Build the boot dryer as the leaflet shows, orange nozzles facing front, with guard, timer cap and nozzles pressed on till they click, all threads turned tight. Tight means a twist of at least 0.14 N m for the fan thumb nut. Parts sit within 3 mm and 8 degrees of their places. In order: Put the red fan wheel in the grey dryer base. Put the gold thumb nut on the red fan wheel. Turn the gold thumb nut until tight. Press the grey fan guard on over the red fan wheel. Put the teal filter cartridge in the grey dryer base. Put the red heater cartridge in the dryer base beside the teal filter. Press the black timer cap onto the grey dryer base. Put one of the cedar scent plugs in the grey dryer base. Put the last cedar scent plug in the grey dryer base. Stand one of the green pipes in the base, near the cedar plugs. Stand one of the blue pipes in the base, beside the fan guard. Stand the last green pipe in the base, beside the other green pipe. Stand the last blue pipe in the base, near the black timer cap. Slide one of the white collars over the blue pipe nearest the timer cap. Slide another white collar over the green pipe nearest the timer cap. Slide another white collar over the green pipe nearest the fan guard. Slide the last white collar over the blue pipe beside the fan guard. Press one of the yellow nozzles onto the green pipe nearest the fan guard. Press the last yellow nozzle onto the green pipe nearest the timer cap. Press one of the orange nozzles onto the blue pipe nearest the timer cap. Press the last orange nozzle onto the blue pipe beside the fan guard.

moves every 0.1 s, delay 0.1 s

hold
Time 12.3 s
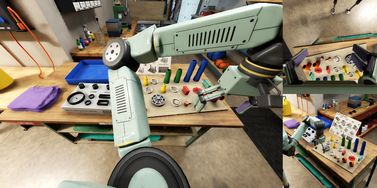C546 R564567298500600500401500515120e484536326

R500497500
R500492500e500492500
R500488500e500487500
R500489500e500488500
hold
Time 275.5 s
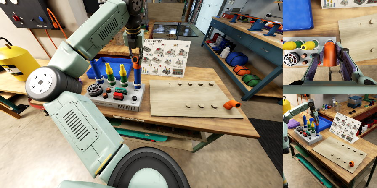C546 R493561378505597525598500479032e438546303

hold
hold
R500507501499500500517
hold
hold
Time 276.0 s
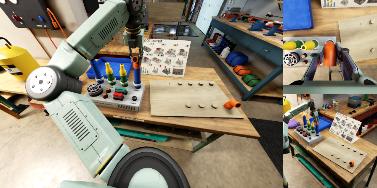C546 R493562378505597524598500479038e438546303

hold
hold
hold
R499499496
R498498489
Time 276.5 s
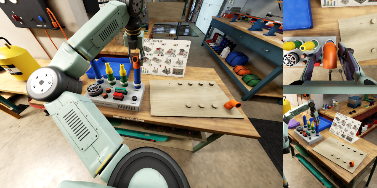C546 R493563377505597524598500479049e438547303

R495495477e489489479
R492493465e484487470
R492492458e482492469
R495493457
R505496466
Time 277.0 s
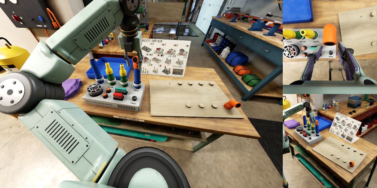C546 R490560360505597524598500479050e430543290

R521501478
R538506488
R549510493499499500500
R553511496499498500500e523492528
R555511496500498500500e526494531
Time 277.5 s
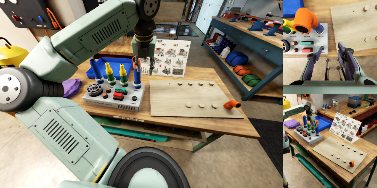C546 R509563353504597524598500481050e436539295

R555511496500498499500e529491528
R555510496500498499500e531487525
R555510496500498499500e535492529
R555511496501498499500e538497531
R555511496501498499500e541507535
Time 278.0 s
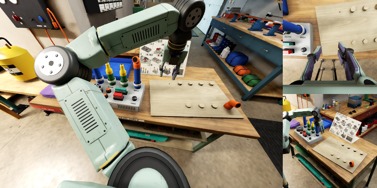C546 R538569351503597524599500485050e453535311

R555511496501498500500e545504532
R555511496500498500500e546500526
R554510496500498499500e548506525
R554510495501498499500e549509523
R556512496501497499500
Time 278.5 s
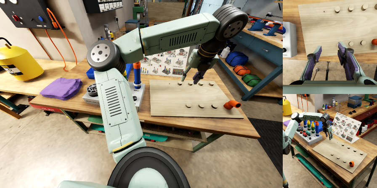C546 R567574348502597524599500489050e479537325

R555511496
R555510496500498499500
R555511496500498499500
R555511496501498500500
R554510496501498500500
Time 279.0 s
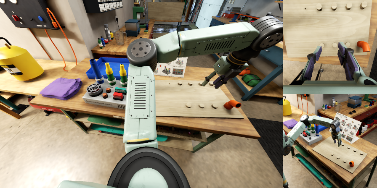C546 R596580346501597525600501493049e506537329

R556510496501498499500
R554511497501498499500
R555511496501498499500
R554511496
R555512497501499499500
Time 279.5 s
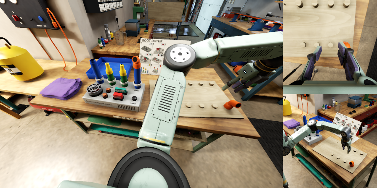C546 R625586344500597525600501497050e536541324

R547516498501499499500
R536523498
R522525500
R509522501
R501514502
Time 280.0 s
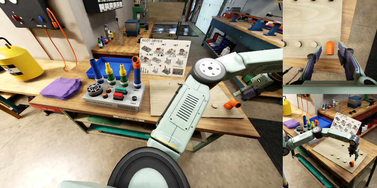C546 R641596343500597526600501498050e552549318

R499506501
hold
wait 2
R500500500
R500505500
R499513501
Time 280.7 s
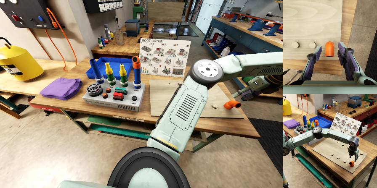C546 R641598343501597526600500498049e551549319

R499524501
R500534501
R500535500
R500527500
R500515500
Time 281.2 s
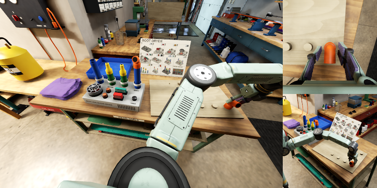C546 R641613343500597526600500498050e550556321

R500507500
hold
hold
hold
R500500500500500500476
hold
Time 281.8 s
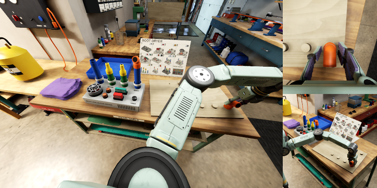C546 R641615343500597526600500498048e550557322

hold
hold
hold
hold
hold
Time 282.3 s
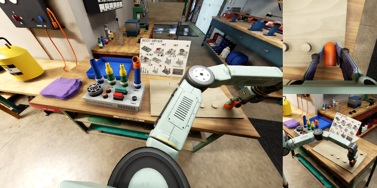C546 R641614343501596526600500498033e550556322

hold
R500501500500500500490
hold
R500498500
R500492500
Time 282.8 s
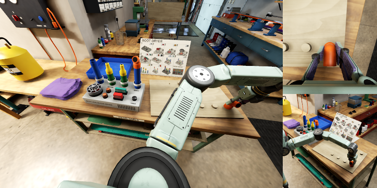C546 R641614343501596526600500498032e550556322

R498481501
R495471501
R485466503
R470465505e472485511
R458468508499501500500e460483515
